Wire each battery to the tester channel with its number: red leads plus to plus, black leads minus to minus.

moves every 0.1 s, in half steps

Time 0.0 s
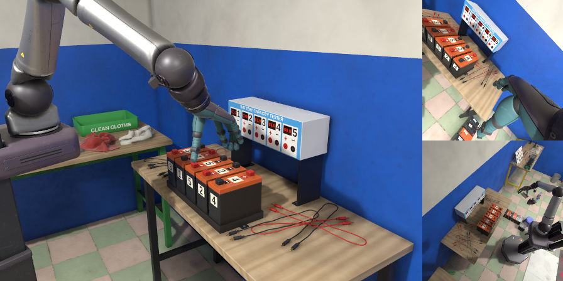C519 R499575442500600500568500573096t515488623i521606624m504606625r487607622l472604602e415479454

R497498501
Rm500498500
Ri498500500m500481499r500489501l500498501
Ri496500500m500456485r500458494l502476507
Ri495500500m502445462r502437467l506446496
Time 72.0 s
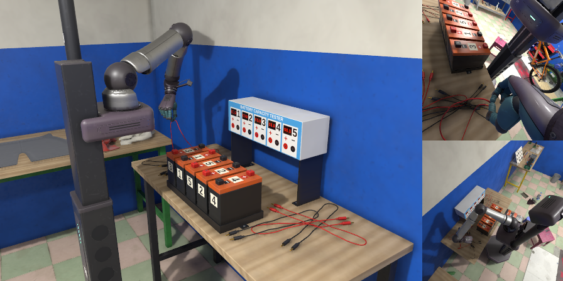C519 R449619663511599508469511406000t517535606i520548607m506545563r490543556l478542551e469513619

R457632375489502506500
R457640375489500506500
R457646375491500505500
R457652375491500505500
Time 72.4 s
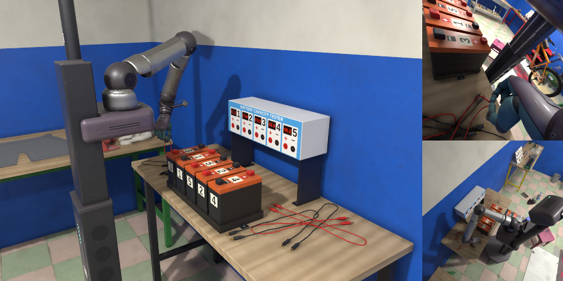C519 R443641644509600502468505405000t517535606i520548607m506545563r490543556l478542551e472523620

R455658377494500504500
R458654383494500504500
R462640395e490604524
R470610416
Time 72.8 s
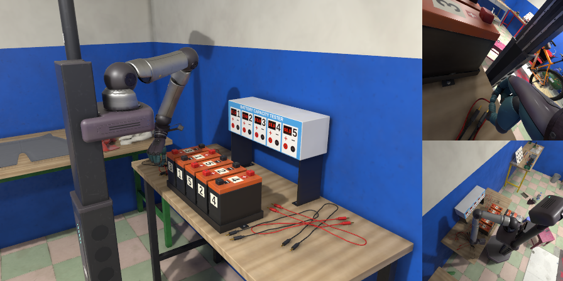C519 R437665626507600498468501405000t517535606i520548607m506545563r490543556l478542551e473539624

R479576441
R487544464
R494522482
hold
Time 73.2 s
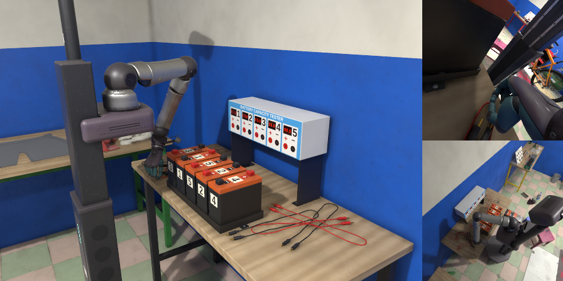C519 R434675619507600498468500405000t517535606i520548607m506545563r490543556l478542551e472547626

R500502496
hold
hold
Rt502510495i502491493m500500501l500500501
Rt501505497i500500497m500499505r500500503l500500503
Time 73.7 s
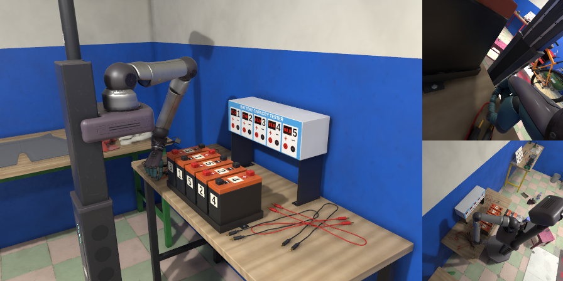C519 R434676618507600498468500405000t517535606i520548607m506545563r490543556l478542551e472547626

Rt500499499i498511500m500499509r501496506l501498506
Rt500496501i498514501m500499509r501496507l501497507
Rt500494502i498514502m500500506r500498506l501498505
Rt500496501i499507501m500500503l501499503
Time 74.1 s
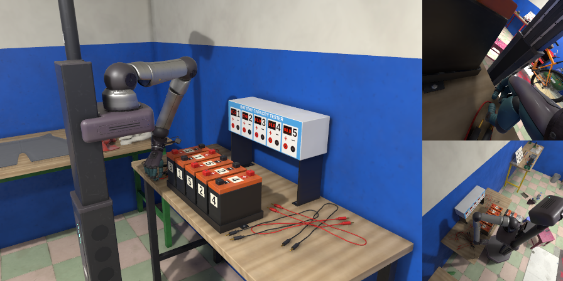C519 R434675618507600498468500405005t517532606i518561608m506543573r490539563l479539558e472547626

Rt500499500i500502500m500500502l500500502
Ri500499500r500500502l500500501
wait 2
R499496497
R499488497
